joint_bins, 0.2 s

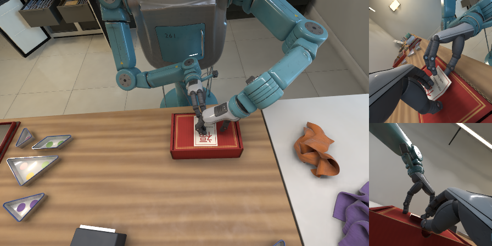R joints 47 4 -80 107 -58 -85 92, 517 76 97, 83 23 -51, 56 -22 80, 19, tips 15 28 125, 21 62 125, 4 62 125. L joints 91 34 -74 81 105 -71 -48, 568 103 86, 1 0 -100, 0 100 0, 44, tips 16 -17 125, 21 -77 125, 5 -76 125. Torso joints 188. Base. Camera 885 45 633, -53 -6 -84, 0 100 -7

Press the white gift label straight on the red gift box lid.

127 128 122 135 125 120 125 44 128 128 128 128 128 128 128 128 128 128 128 128 127 128 128 128 118 128 128 128 128 128 129 128 128 128 128 128 128 128
